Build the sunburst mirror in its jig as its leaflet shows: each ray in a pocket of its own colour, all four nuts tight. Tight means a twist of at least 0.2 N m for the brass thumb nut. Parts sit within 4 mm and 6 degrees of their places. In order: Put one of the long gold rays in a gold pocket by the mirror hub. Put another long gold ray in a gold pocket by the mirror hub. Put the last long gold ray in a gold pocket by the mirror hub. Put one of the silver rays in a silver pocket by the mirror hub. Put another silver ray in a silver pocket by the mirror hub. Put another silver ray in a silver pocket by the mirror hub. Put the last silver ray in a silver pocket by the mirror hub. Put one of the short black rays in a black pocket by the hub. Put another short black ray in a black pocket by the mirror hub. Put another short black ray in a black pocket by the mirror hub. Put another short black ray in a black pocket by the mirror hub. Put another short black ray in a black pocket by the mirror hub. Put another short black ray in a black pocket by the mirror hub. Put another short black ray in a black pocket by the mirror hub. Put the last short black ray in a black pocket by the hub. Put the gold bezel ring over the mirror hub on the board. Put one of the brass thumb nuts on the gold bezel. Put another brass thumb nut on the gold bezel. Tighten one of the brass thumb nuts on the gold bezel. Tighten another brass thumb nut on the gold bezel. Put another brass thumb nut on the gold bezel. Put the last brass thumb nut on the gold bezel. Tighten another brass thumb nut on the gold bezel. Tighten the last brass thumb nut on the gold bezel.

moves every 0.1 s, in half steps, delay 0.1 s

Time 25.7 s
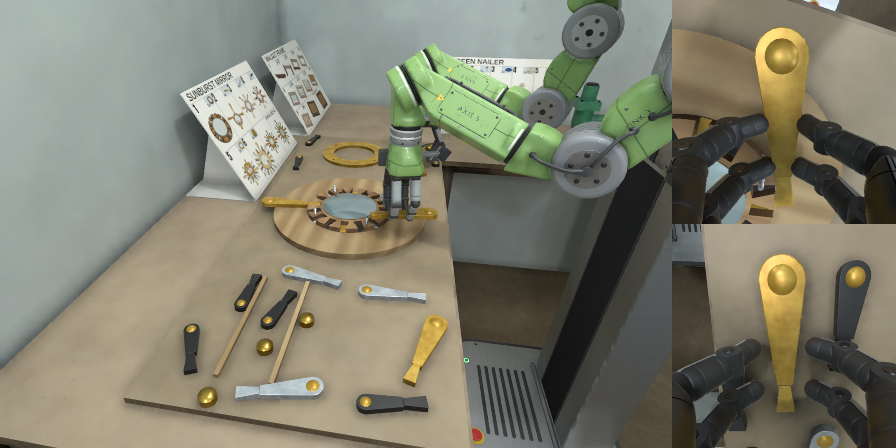C532 R563612530500600500401500511031t518476646i518524646m482524646r482476647e624565486 L535604436500600499504499400019t519516646i518481646m482486645r482514645e598560395

L525512561503524500500
L515524538503516500500
L507526516
L503518505
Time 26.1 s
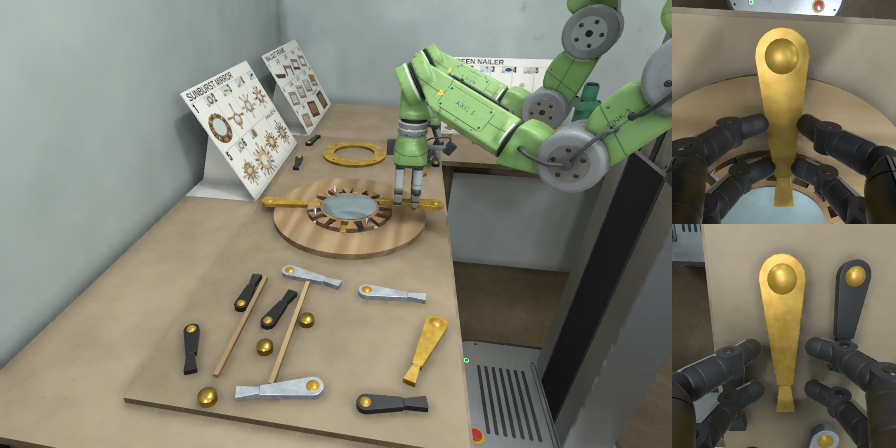C532 R563612530500600500401500511031t518476646i518524646m482524646r482476647e624566486 L541606450500600500484500401019t519516646i518481646m482486645r482514645e596560399

L501510498
Li500527488
hold
hold
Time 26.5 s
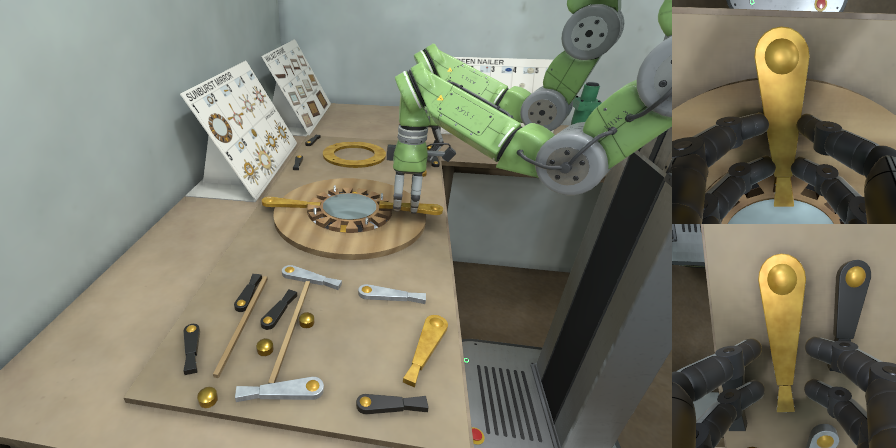C532 R563612530500600500401500511031t518476646i518524646m482524646r482476647e624566486 L541609451500600500483500401019t519516646i518481646m482486645r482514645e597561399

hold
R501506498 L501500498499504494500
R501512496 L501502498498508490500
R501518496 L501504498
R500518497 L501508498
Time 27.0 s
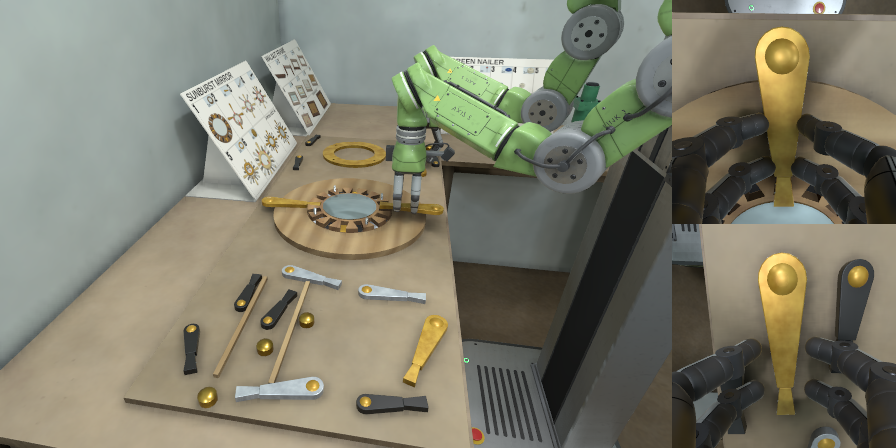C532 R563613530500600500401500511031t518476646i518524646m482524646r482476647e624566486 L541609451503600500481500402019t519516646i518481646m482486645r482514645e595560400

R501514498 L503510497
R501508498 L503512497
L503510500
L501506498i501527488m501520491r501482492
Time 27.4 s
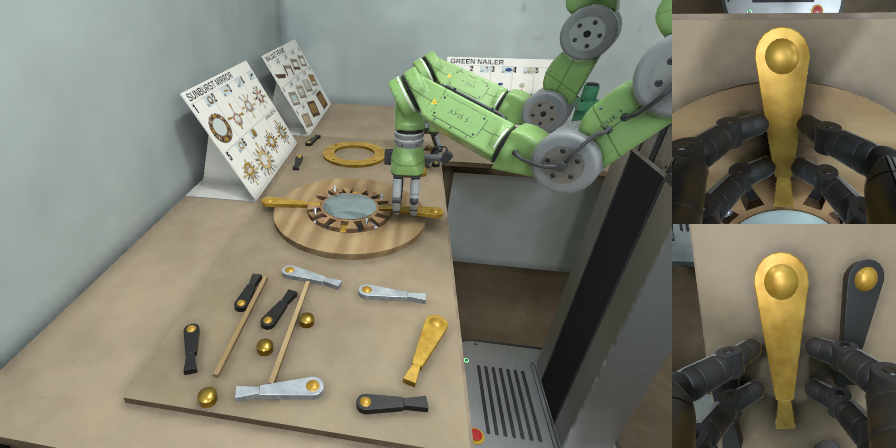C532 R563616530500600500401500511031t518476646i518524646m482524646r482476646e625566486 L541612451504600499480500402019t519516646i518481646m482486645r482514645e595561400

L500502500
R501500498501500498500
hold
R501500498500500500500
